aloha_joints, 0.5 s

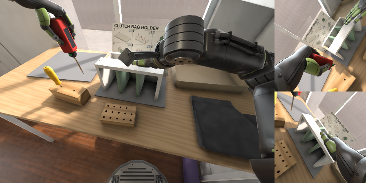R joints 97 29 -68 125 67 -97 73, 409 -27 196, 11 3 -99, 94 31 11, 28, tips 56 104 74, 27 143 97, 4 151 105, -18 145 98, -40 123 85. L joints 120 55 -83 85 104 -85 -5, 504 275 310, 6 6 -100, -78 63 -1, 29, tips 37 -27 122, 17 -76 126, 4 -67 125, -12 -63 121, -28 -88 110. Torso joints 286. Base. Head 0 47. Camera 102 2 454, 68 0 -73, 0 -100 0
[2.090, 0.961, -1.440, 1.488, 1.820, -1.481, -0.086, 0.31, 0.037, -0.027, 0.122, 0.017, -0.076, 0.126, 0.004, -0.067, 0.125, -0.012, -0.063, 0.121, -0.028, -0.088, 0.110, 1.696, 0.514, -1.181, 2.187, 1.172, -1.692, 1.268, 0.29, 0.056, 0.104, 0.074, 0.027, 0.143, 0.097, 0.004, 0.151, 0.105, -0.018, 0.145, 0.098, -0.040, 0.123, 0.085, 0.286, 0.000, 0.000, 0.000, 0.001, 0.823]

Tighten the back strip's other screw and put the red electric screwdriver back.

[1.958, 1.207, -1.408, 1.640, 1.883, -1.423, -0.316, 0.14, 0.033, -0.054, 0.113, 0.019, -0.055, 0.121, 0.004, -0.061, 0.122, -0.012, -0.062, 0.121, -0.028, -0.088, 0.110, 1.694, 0.517, -1.181, 2.188, 1.171, -1.691, 1.267, 0.30, 0.056, 0.104, 0.074, 0.027, 0.143, 0.097, 0.004, 0.153, 0.102, -0.018, 0.144, 0.098, -0.040, 0.123, 0.085, 0.286, 0.000, 0.000, 0.000, -0.001, 0.822]
